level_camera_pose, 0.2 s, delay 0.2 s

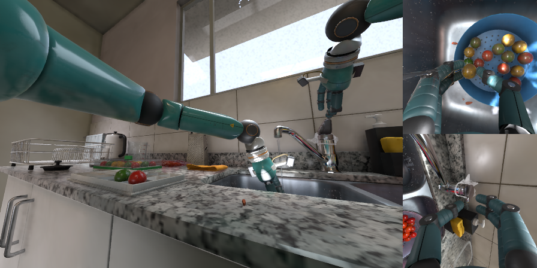R 401 -143 409, 40 57 72, 28 -82 49, 21, tips 0 -20 145, 12 19 147, -12 19 147. L 228 146 412, 38 92 5, -43 23 -87, 21, tips 0 20 145, 12 -17 146, -12 -19 146. Base. Head 29 -9. Camera 229, 0 -15 99, 100 0 0
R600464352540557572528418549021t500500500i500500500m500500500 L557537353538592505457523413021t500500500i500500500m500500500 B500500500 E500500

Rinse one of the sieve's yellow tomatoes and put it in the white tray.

R600464352540557572528418549022 L562535358546588510461530413006t500495498i500503499m500505499
